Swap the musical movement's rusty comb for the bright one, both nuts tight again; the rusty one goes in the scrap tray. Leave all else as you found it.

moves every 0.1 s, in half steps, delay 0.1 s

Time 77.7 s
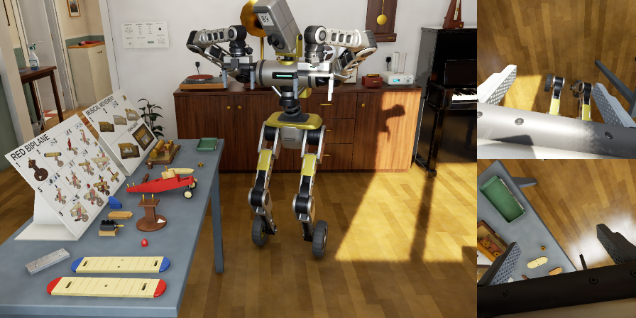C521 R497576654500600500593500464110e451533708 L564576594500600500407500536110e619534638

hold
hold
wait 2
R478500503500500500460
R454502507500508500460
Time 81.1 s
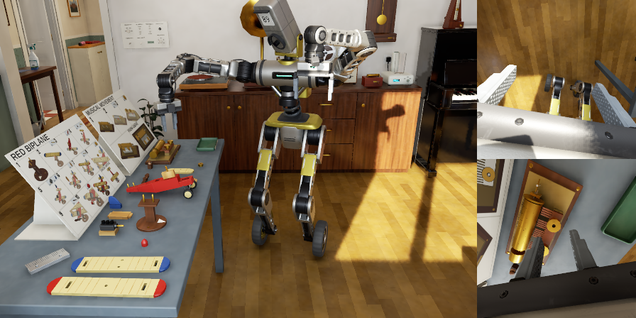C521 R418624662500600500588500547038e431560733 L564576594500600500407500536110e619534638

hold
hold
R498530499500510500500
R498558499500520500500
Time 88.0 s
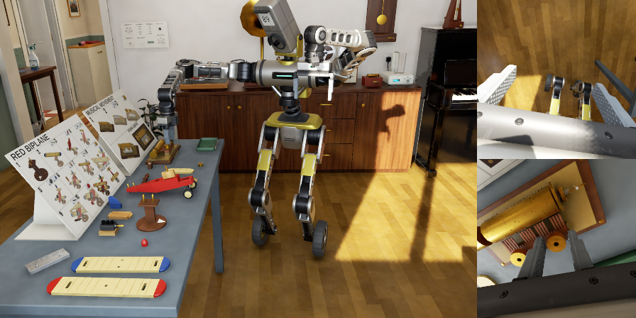C521 R417637662500600500539500592033e430566731 L564576594500600500407500536110e619534638

R500500500500614500479e501494498
R500500500500572500500
R501500498500526500500
hold
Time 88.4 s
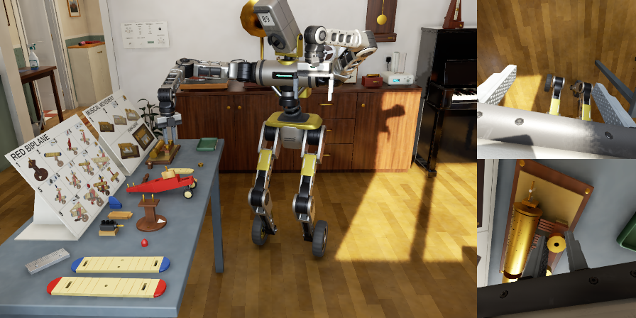C521 R417638662500600500587500549025e430565731 L564576594500600500407500536110e619534638

hold
hold
R500500500500450500500
R500500500500400500500
R501498498500380500500
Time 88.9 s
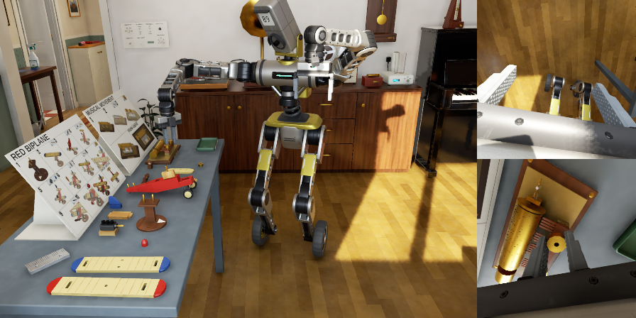C521 R417638662500600500580500560025e430565731 L564576594500600500407500536110e619534638

R501498498500378500500
R503498500500378500500e500500500
R502498501500378500500
R502498501500378500500
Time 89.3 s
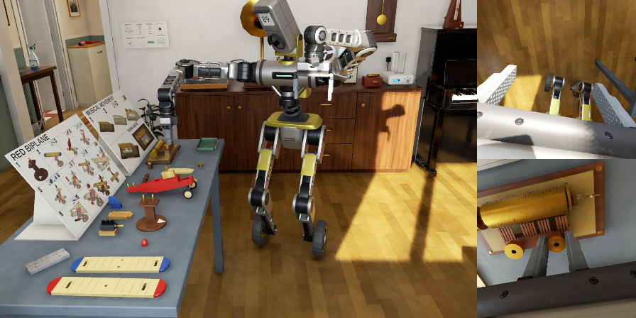C521 R417637662500600500492500600025e430566732 L564576594500600500407500536110e619534638

R502498501500378500500e500500500
R502498501500380500500
R502498501500380500500
R502498501500378500500
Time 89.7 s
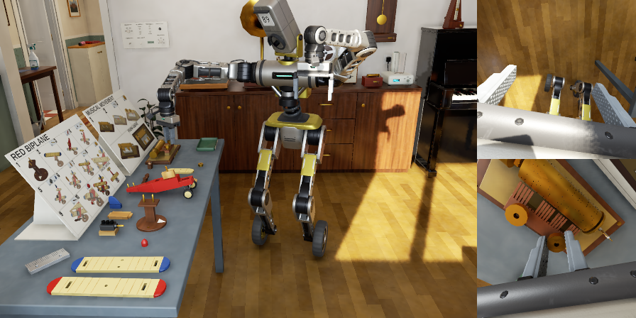C521 R417637662500600500417500556025e430567731 L564576594500600500407500536110e619534638

R502498501500378500500e500500500
R502498501499378502500
R502498501499378502500
R500498503500378500500
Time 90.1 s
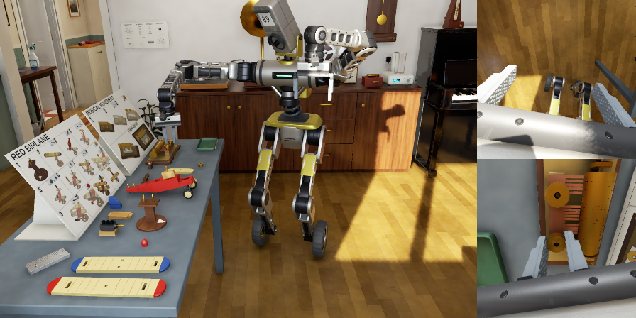C521 R418637662500600500405500470025e430567732 L564576594500600500407500536110e619534638

R499498502500378500500e500500500
R499498502500380500500
R499498502500380500500
R499498502499378502500e500496500
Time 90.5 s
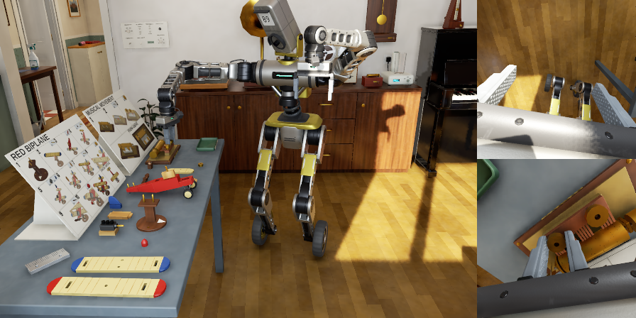C521 R418637662501600500464500407025e430568732 L564576594500600500407500536110e619534638

R500498500499378502500
R500498500499378502500
R500498500500378500500
R500498500500380500500
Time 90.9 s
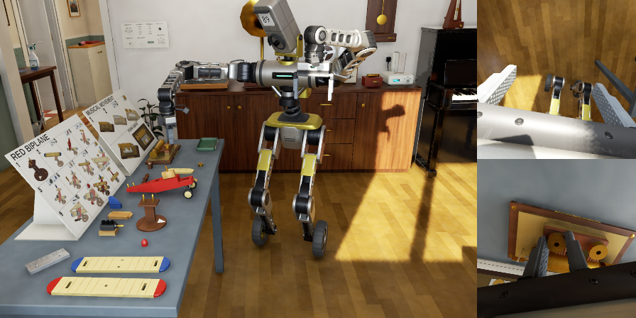C521 R418637662500600500541500409025e430568732 L564576594500600500407500536110e619534638

R500498500500388500510
R500498500500428500508
R500498500500472500500
hold
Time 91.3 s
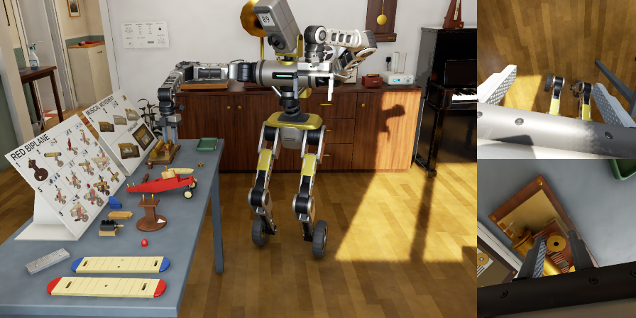C521 R418637662500600500593500462033e430569732 L564576594500600500407500536110e619534638

R500502500500510500500
R500502500500552500500e501490498
R500500500500594500500
R500498500500616500500
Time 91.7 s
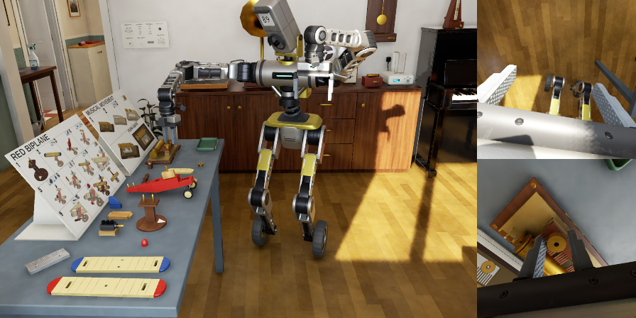C521 R417637662500600500581500441033e430568732 L564576594500600500407500536110e619534638

R500500500500620500500
R500502500500622500500
R500500500500622500500
R500500500500622500500e500496500
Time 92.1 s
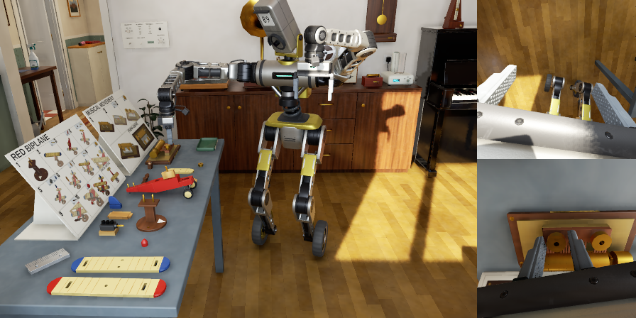C521 R418637662500600500505500400033e430568732 L564576594500600500407500536110e619534638

R500500500500620500500
R500500500500620500500
R500500500500622500500e502492501
R500500500500622500500
